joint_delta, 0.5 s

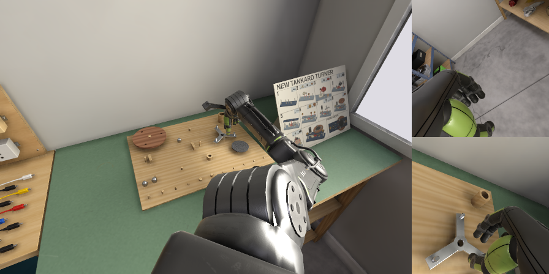R joints -34 48 59 87 33 -72 36, 195 -757 60, -1 0 -100, 29 -96 0, 26, tips 15 27 124, 23 68 125, 6 68 125, -10 40 66, -21 39 59. L joints -47 59 93 132 68 -109 41, 221 532 285, 1 1 -100, -71 -71 -1, 41, tips 15 -19 124, 21 -75 125, 4 -75 125, -13 -75 121, -28 -76 109. Torso joints 464. Base. Head -70 40. Camera 48 -80 593, 26 -72 -64, -94 -34 0

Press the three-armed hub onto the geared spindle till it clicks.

R516484469477480534510499t499500500i500498500m500499500r500500500l500500500 L500500500500500500500499t500500500i500500500r500500500l500500500 B500500500
